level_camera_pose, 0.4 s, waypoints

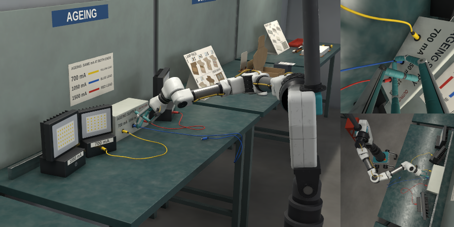R -147 764 2228, -59 74 32, -65 -67 35, 36, tips 0 53 154, 8 -6 197, -8 -5 197. Base. Camera 811, 0 30 95, 100 -1 0
R463691807441574532435433535036t500500500i500500500m500500500 B500500500

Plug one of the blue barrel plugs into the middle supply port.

R460690808440574532435432535031t500499500i485511498m516510498
